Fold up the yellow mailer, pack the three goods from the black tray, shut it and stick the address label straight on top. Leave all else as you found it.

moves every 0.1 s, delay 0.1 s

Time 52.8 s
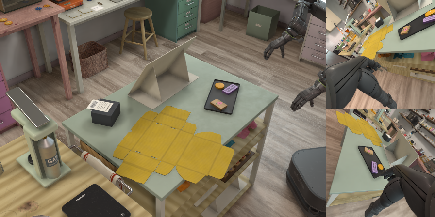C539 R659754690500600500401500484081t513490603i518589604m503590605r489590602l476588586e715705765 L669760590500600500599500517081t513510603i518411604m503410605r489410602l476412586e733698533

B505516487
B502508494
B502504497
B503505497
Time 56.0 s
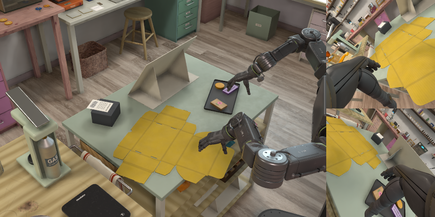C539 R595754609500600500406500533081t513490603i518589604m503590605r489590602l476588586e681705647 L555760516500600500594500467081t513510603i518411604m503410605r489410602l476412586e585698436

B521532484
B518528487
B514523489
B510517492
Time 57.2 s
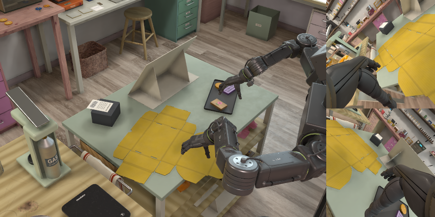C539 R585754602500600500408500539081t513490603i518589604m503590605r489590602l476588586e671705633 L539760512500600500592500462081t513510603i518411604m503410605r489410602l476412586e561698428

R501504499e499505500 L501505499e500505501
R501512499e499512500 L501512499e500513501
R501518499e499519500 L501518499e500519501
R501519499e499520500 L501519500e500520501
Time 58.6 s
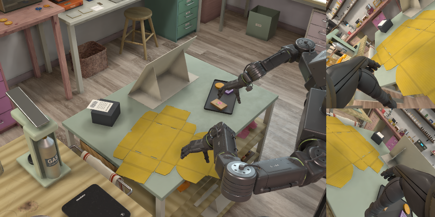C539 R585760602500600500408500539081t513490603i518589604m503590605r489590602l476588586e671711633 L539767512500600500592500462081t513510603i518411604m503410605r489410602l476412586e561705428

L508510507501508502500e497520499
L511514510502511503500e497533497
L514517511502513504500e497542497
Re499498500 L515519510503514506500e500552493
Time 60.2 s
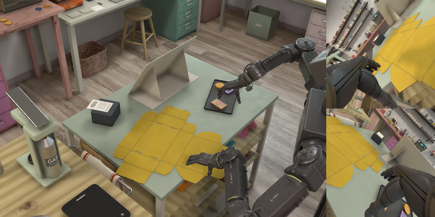C539 R585760602500600500408500539081t513490603i518589604m503590605r489590602l476588586e671710633 L544781509473596505575524438081t513510603i518411604m503410605r489410602l476412586e573748416

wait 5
L501499499
hold
hold
R486511488499496500500 L509507500506504503500t500497501i500503501m500503500r500503500l500502501
R471524477498492500500 L516514500512509506500t500492501i500509501m500509500r500509500l500506503
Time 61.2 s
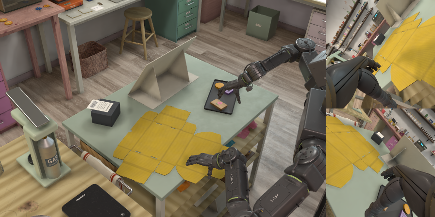C539 R585760602500600500408500538081t513490603i518589604m503590605r489590602l476588586e671710633 L544781508473596505575524439081t513510603i518411604m503410605r489410602l476412586e573748416

R458534467498488501500 L523521500517513508500t500488501i500512501m500512500r500512500l500508504
R453538463497486501500 L525524500520515508500t500494500i500507500m500511500r500510500
R452539461497486501500 L526525500521516508500t500496500i500504500m500505500r500505500l501505503
R452539461497485501500 L527524501520516508500t500497500m500501500r500503500
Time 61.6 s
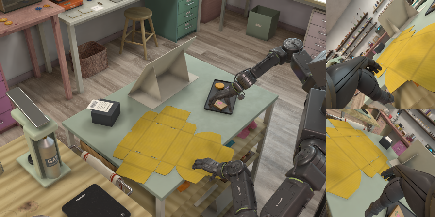C539 R572770593501600497404501527081t513490603i518589604m503590605r489590602l476588586e657710632 L550787509467591525565541436065t513500604i518422605m503423605r490422602l476420590e580749409

R451540461497486502500 L523521500516513507500t500487501i500507501m500502500
R451540461497486502500 L518516500511510505500t500498500i500501500m500501500r500501500
R451540461497486502500 L511510500507506503500t500491500i500504500m500504500
R452540463497486502500e448521470 Lt500504499i500498499m499500500
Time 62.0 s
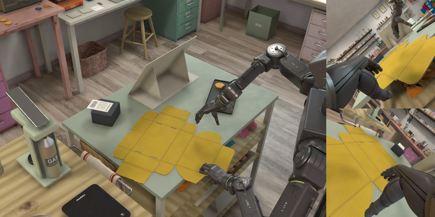C539 R557782581501600494401501512081t513490603i518589604m503590605r489590602l476588586e639715627 L556793510466583544553556436056t513494605i518426606m503424605r490424602l478424591e588751403

R461539469497488501500 Lm500499500
R471538477498491501500
R483532486
R492526493
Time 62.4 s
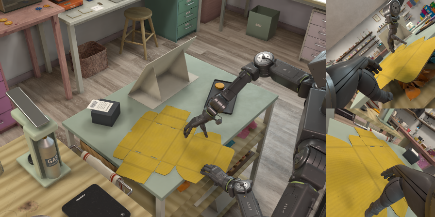C539 R545795572501600492400501500081t513490603i518589604m503590605r489590602l476588586e624721619 L557794510466582547551558436059t513496604i518425605m503424605r490424602l478424591e590752402

R498517498
R500510500 L501499500
hold
hold
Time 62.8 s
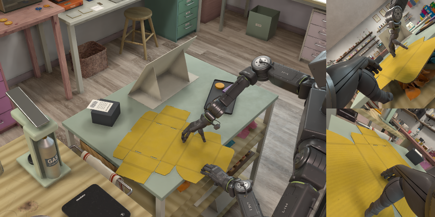C539 R543799571500600492400500499081t513490603i518589604m503590605r489590602l476588586e622726616 L557794510466582547551558436060t513497604i518425605m503424605r490424602l478424591e590752402

hold
hold
Rm500499501
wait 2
Rm499499502
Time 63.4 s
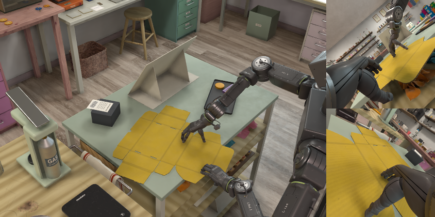C539 R543799571499600492400499499081t513490603i518589604m503591605r489590602l476588586e622726616 L557794510466582547551558436060t513497604i518425605m503424605r490424602l478424591e590752402

hold
hold
L500500501
Rm500498501
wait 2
L507508508505501505500
Rm499497501 L513516515510502511500
L518521521512503513500e522541514
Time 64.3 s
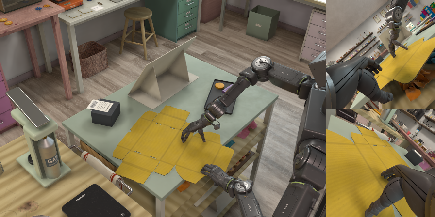C539 R543799571499600492400498499081t513490603i518589604m504590605r489590602l476588586e622726617 L558795511465580549550560438060t513497604i518424605m503424605r490424602l478424591e590753403

L519520524511503512500
L519516527508503509500
L518512531505503506500
L518509533504503505500
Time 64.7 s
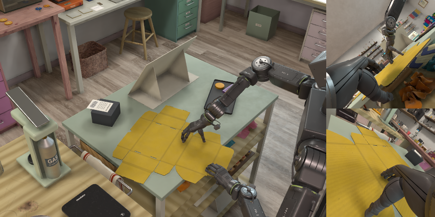C539 R543799571499600492400499498081t513490603i518589604m503590605r489590602l476588586e622726617 L563801519457569558540573444060t513497604i518424605m503424605r490424602l478424591e597765407

L517507533503503504500
L516502529503503503500
L514494523503503503500
Rm499496501 L511483514504504502500
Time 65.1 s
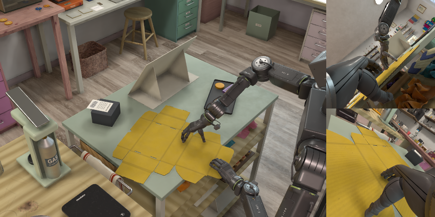C539 R543799571499600492400498498081t513490603i518589604m503590605r489590602l476588586e622726616 L568802529456565562535576445060t513497604i518424605m503424605r490424602l478424591e599774415

L508474507505504502500e494496499
L504467503506505501500
L499464502507505501500
L494463503508506501500
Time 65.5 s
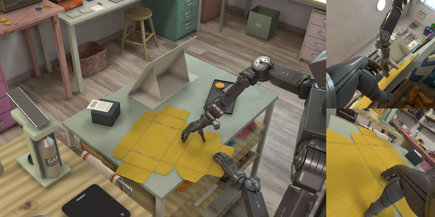C539 R543799571499600492400499498081t512489603i518589604m503590605r489590602l476588586e622726616 L570795531458561567531579448061t513498604i518424605m503424605r490424602l478424591e598775416

Rm500496502 L489464505509506502500
L484467508509505503500t499498501
Rt501502501 L479472510508503503500t499497501
L473479512507500503500t499495501e488503513
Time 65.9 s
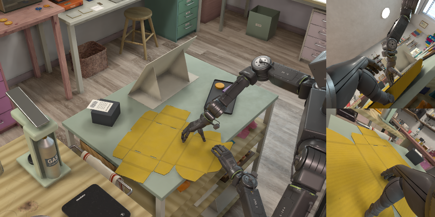C539 R543799571501600492400500499081t512488603i518589604m502589606r489590602l476588586e622725616 L567784533461553575527584454065t513502604i518424605m503424605r490424602l477424591e596772415

L469486514506498504500e488506517
Rm502497500 L470493514505496504500t498489501
Rt503500500 L473499513504496504500t498487501
L481501509t498486501
